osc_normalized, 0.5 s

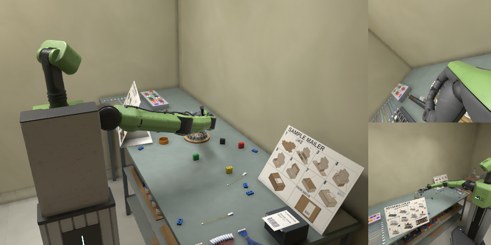R 457 -712 171, 84 47 -25, 47 -88 -6, 0, tips 18 39 106, 19 51 108, 6 44 70, -10 40 63. Base. Camera -1169 2 913, 85 -34 -41, -38 -92 -1

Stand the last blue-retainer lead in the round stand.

[0.243, 0.133, -0.047, -0.053, -0.113, -0.072, 1.00, 0.000, 0.000, 0.000, 0.000, 0.000, 0.000, 0.000, 0.000, 0.000, 0.000, 0.000, 0.000, 0.000, 0.000, 0.000]
